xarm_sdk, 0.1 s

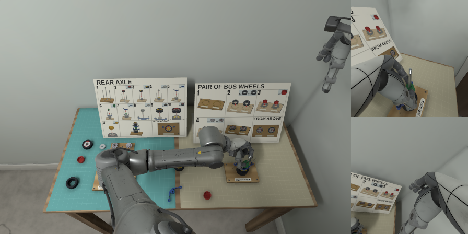R 605 47 554, 0 0 -100, 100 0 0, 104, tips 9 -10 133, 25 112 135, 7 113 135, -11 113 131. L 531 106 100, -23 -53 -82, -91 41 0, 7, tips 17 -35 122, 19 -66 124, 7 -48 70, -11 -46 62. Base. Camera 80 224 908, 55 25 -80, 40 -92 -1
right.set_servo_cartesian([605.1, 46.9, 553.5, -179.9, 0.1, 90.0])
right.set_gripper_position(850)
right.move_thumb(8.8, -10.0, 133.1)
right.move_index(24.9, 112.2, 134.9)
right.move_middle(6.5, 112.7, 135.3)
right.move_ring(-11.4, 113.1, 131.3)
left.set_servo_cartesian([530.9, 106.4, 100.2, 180.0, -35.2, -113.9])
left.set_gripper_position(53)
left.move_thumb(17.1, -34.5, 122.0)
left.move_index(18.5, -66.4, 123.9)
left.move_middle(7.1, -48.1, 70.4)
left.move_ring(-10.7, -45.7, 62.5)
base.move(0.0, 0.0, 0.0)

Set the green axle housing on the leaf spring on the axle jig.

right.set_servo_cartesian([605.3, 46.9, 553.5, -179.8, 0.1, 90.0])
left.set_servo_cartesian([531.2, 106.3, 99.2, 180.0, -35.1, -114.0])
left.set_gripper_position(71)
left.move_thumb(16.9, -32.8, 122.1)
left.move_index(18.2, -67.9, 123.9)
left.move_middle(7.1, -48.1, 72.0)
left.move_ring(-10.7, -44.4, 63.3)
base.move(-0.1, 0.0, 0.0)
